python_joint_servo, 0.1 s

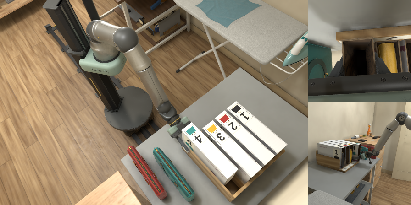R joints 34 56 1 101 2 -41 -2, 631 -398 58, 73 -51 -45, 57 82 0, 57. Torso joints 545. Base. Camera 714 -774 1142, -26 44 -86, 95 29 -13
arm.servo_j([0.596, 0.985, 0.014, 1.755, 0.041, -0.708, -0.030])
arm.gripper.move(0.057)
torso.move(0.545)
base.move(0.000, 0.000, 0.000)

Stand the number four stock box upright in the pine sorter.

arm.servo_j([0.597, 0.982, 0.016, 1.754, 0.039, -0.697, -0.029])
arm.gripper.move(0.054)
